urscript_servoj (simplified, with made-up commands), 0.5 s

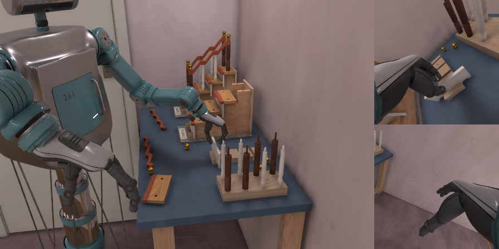R joints 63 57 -26 76 71 -82 -11, 548 -459 1257, 5 2 -100, 96 26 6, 96, tips 15 -12 123, 21 106 124, 4 106 125. L joints 18 30 -20 98 5 -79 51, 494 332 966, 0 0 -100, -87 -49 0, 24, tips 15 -27 125, 21 -66 126, 4 -66 125. Torso joints 472. Base. Camera 863 -806 1597, -36 83 -42, 92 38 -4
right: servoj([1.0954, 0.9988, -0.4481, 1.3272, 1.2338, -1.4394, -0.1914])
right: rq_move(0)
right: set_thumb([0.015, -0.012, 0.123])
right: set_index([0.021, 0.106, 0.124])
right: set_middle([0.004, 0.106, 0.125])
left: servoj([0.3192, 0.5247, -0.3554, 1.7116, 0.0930, -1.3711, 0.8935])
left: rq_move(191)
left: set_thumb([0.015, -0.027, 0.125])
left: set_index([0.021, -0.066, 0.126])
left: set_middle([0.004, -0.066, 0.125])
set_torso([0.472])
set_base([0.000, 0.000, 0.0000])

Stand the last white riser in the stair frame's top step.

right: servoj([1.0968, 0.9987, -0.4482, 1.3271, 1.2337, -1.4403, -0.1913])
left: servoj([0.3061, 0.5166, -0.3889, 1.6342, 0.0695, -1.2834, 0.9262])
left: rq_move(235)
left: set_thumb([0.015, -0.035, 0.125])
left: set_index([0.021, -0.055, 0.126])
left: set_middle([0.004, -0.057, 0.126])
set_base([0.000, 0.000, 0.0002])
